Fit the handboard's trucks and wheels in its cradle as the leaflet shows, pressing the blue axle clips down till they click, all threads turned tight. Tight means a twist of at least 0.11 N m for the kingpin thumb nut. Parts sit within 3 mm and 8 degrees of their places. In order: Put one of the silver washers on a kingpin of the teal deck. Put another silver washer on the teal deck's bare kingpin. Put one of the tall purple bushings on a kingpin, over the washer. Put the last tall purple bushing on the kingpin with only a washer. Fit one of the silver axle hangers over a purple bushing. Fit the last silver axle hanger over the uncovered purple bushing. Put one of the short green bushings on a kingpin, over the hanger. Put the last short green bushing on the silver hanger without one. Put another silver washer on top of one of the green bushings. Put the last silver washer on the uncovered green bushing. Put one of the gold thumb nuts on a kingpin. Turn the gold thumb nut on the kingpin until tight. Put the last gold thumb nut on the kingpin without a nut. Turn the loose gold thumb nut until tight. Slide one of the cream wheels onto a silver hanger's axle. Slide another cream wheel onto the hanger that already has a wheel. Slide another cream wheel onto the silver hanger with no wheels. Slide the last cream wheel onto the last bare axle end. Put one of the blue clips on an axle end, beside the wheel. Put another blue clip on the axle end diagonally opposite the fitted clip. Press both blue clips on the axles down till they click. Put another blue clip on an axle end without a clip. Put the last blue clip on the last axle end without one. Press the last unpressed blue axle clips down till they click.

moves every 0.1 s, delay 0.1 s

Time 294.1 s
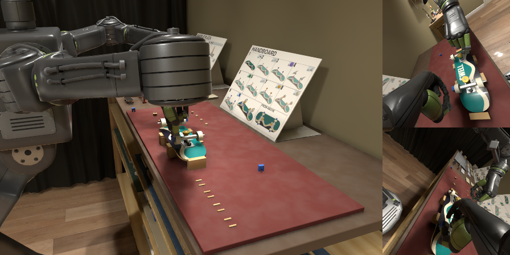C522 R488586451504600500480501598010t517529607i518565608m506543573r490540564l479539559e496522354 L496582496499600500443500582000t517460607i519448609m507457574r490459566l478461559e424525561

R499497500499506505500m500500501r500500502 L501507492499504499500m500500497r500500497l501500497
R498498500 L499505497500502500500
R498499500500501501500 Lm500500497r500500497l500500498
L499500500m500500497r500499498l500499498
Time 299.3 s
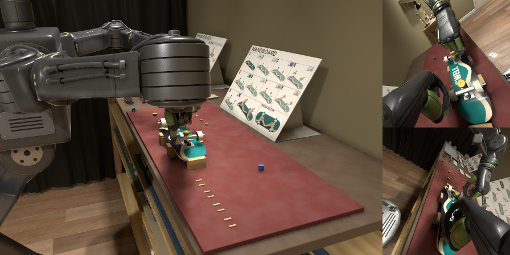C522 R488590451499600500493500600000t518540605i521550606m507545563r490543556l478541551e496524354 L496589494500600499443501582000t518460606i520450607m507456565r490458558l478459552e426528560

R499501498499495500500 L499507500500495500500l501499499
R499499498499495500500 L498509500500495500500
R499499498 L498510500i501505498
R499499499e500498501 L498511500501499501500
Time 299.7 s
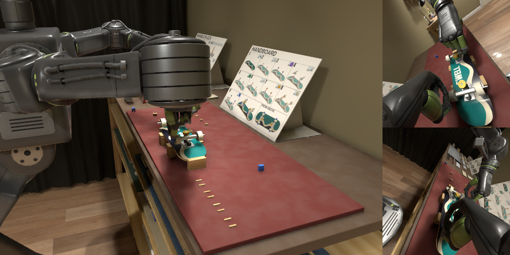C522 R488590451499600499486501599000t518540606i521550607m507545563r490543556l478542551e496524354 L497589494501600499438502578000t517460605i520450606m507456563r490457556l478458551e425528561

Re500497500
hold
hold
hold
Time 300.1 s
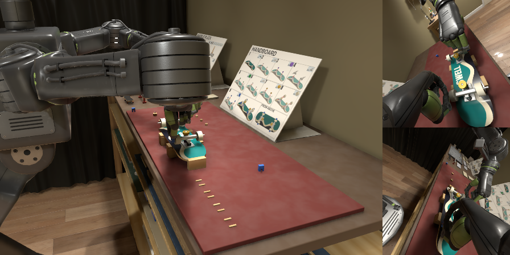C522 R488590451499600499486501599000t518540606i521550607m507545563r490543556l478542551e496523354 L497589494501600499437501578000t517461605i520450606m507456563r490457556l479458551e426528560

hold
hold
R501500500
hold
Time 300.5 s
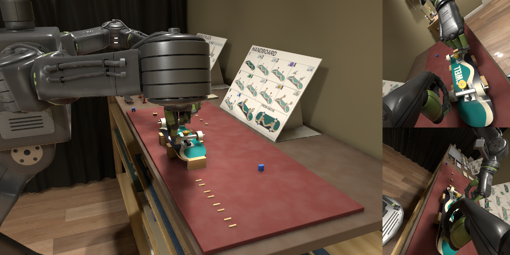C522 R488590451499600499486501599000t518540606i521550607m507545563r490543556l478542551e496523354 L497589494501600499437501578000t517461605i520450606m507456563r490457556l479458551e426528560

hold
hold
L498507500501502501500
L498503500501504501500
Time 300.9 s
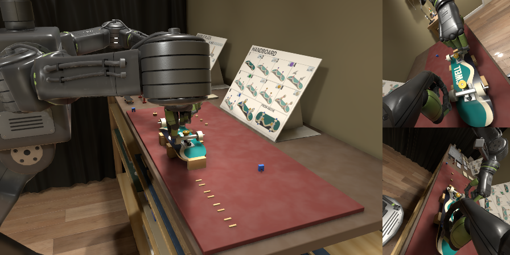C522 R488590451499600499486501599000t518540606i521550607m507545563r490543556l478542551e496523354 L497589494501600499437501578000t517461605i520450606m507456563r490457556l479458551e426528560

L498500500500505501500
R500500500500499500500 L498498500500505500500r499500499
R499498499 L498496500500504500500
R499496499500499500500 L498495500500503500500
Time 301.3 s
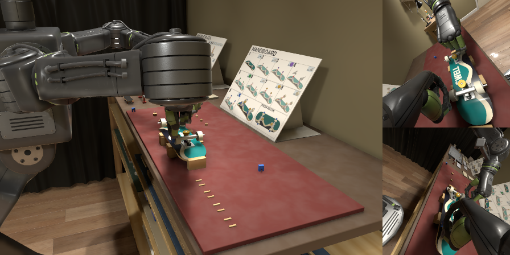C522 R488590451499600499485501599000t518540606i521550607m507545563r490543556l478542551e496523354 L497589494500600499443501582000t517460606i520450607m507456563r490457556l478458551e426529560

R498493500t501506497i500495497 L499493500m500499500
R499491500 L499491500l499500500
R499486500t500502498i499499498m500500502r500499502l500499501 L499486500t501498499i500500499m500500502r500501502l500501501e500491499
R500482499t500494500i498508500m500499507r500498506l500499503 L498484501t500506500i499491500m499501506r500501503l500501503
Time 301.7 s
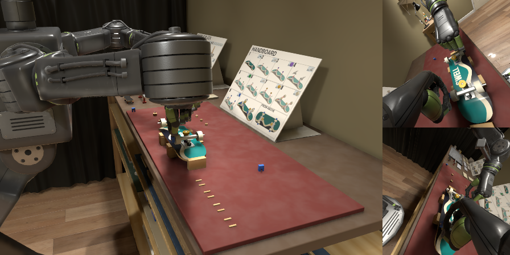C522 R488586451499600499485501599000t517540606i520550607m507545563r490543556l478541551e496522354 L496585494500600499444501583000t517460606i520450607m507455563r489458556l478458551e426527560

R503480498500502500500t500490501i498515501m500498508l501498507 L494487505500497500500t500511501i498485501m499502508r501502508l501502507
R508481497500506500500t500490502i498514501m500500505r500499507 L487494513500494500500i498487501m500501508r500501505l501501504
R517491494500513500500t500492502m500500502 L478500524500489500500t500507501m500500506
R525503491500518500500t500496500m500501504r500499503l500500502e494497491 L471505533500485500500t500503500i499497500r500500502l500500502
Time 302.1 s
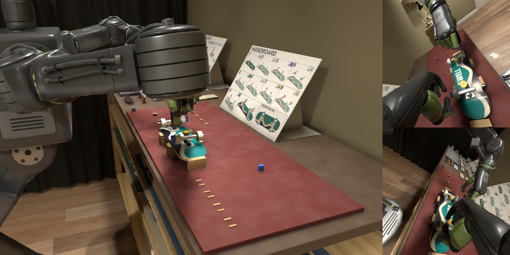C522 R492579449499600500495500600010t517529607i517565608m507543571r490540565l479539558e494520351 L491582500500600499437501578010t517471607i518435608m506457573r490459563l478460557e417525564

R532510489500522500500 L468507537500483500500
R536511488500525500500t500500499r500500501l500500501 L466507538500483500500r500500502
R539512487500526499500 L465507539501483500500r500500502l501500501
R538512487500526499500 L466507539501483501500
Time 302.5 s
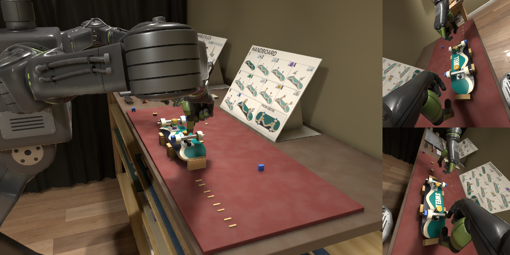C522 R506583445498600500525501597012t517528607i517566608m507544574r490540566l478539559e492520347 L479585514501600499421501562012t517472607i517434608m506456574r490459565l478460559e394528570

R538512487500526500500 L466507539500482501500
R539512487499526500500e503503504 L466508539500482500500l500501501
R538511487499526499500e504502506 L466508539501482500500
R537511487500526499500e505504508 L466507539500483501500
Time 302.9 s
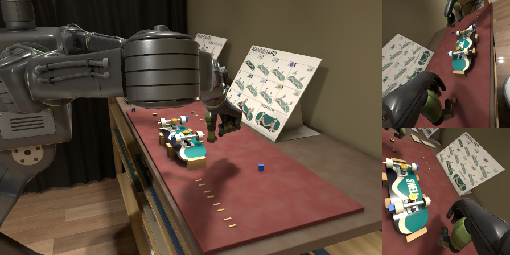C522 R523589440498600499560502580012t517528607i517566608m507544574r490540566l478539559e493522348 L464589531501600499408501539012t517472607i517434608m506456574r490460566l479461560e369534568

R538512487500526499500 L466507538500483501500
R538511487500526499500 L466507539500482501500e453515480
R533510489500522499500 L467507538501482500500e458513479
R527509491500518499500 L467507538501483500500e460513477
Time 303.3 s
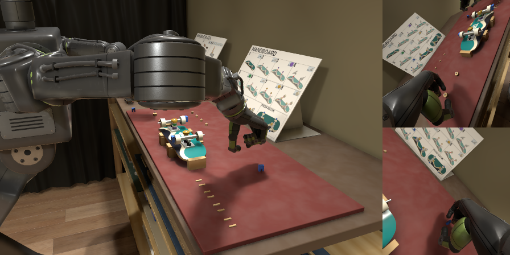C522 R541595434499600500587501549012t517528607i517566608m507544574r490540566l478539559e495525352 L447593550501600499400501510012t517472607i517434608m506456574r490460566l478461560e348540560

R516509494500512500500 L469507533500485501500
R508509497500506500500 L475505528500487500500
R502507498 L484507517501492500500
L492509508501496500500
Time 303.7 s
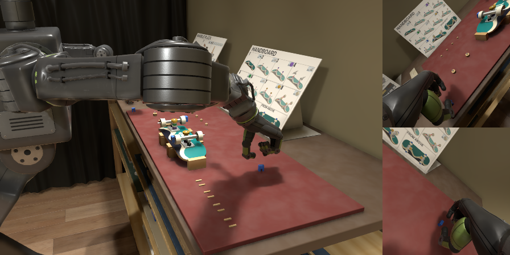C522 R545599433499600500592501538012t517528607i517566608m507544574r490540566l478539559e497527354 L437596562500600499400500492012t517472607i517434608m506456574r490460566l478461560e338542552

R500499499500500499500 L497506502
hold
L500499499
hold
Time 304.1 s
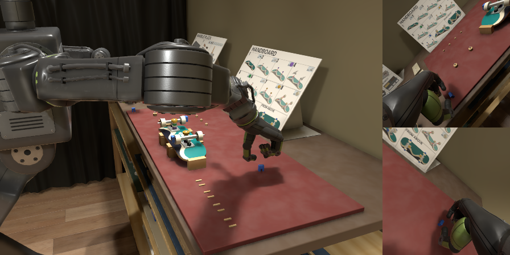C522 R545599432499600500592501538012t517528607i517566608m507544574r490540566l478539559e497527354 L436598563500600500401500490012t517472607i517434608m506456574r490460566l478461560e337542552

hold
hold
R499499499
R499498499 L500499498
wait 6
L501501499500495500500
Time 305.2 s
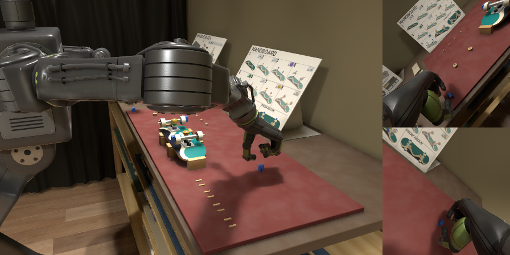C522 R545599432499600500592501538012t517528607i517566608m507544574r490540566l478539559e497527354 L436598563500600500401500490012t517472607i517434608m506456574r490460566l478461560e337542552

L503503500500489500500
L504506500500486500500
L504508499500486500500
L502510499500491500500
